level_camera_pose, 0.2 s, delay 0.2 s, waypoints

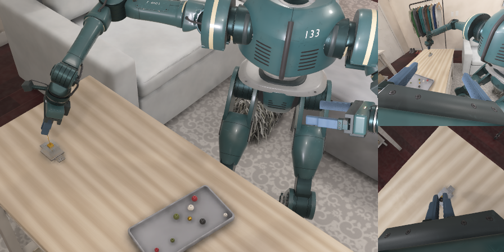R -433 1013 1019, -42 90 -10, -22 0 98, 10. L 313 784 846, -87 24 43, 49 33 80, 110. Base. Camera 1119, 0 70 71, 100 0 0
R392753505458590490478500598010 L578696461413524543549533580110 B500500500

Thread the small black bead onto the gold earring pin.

R392762505458590490478500598008
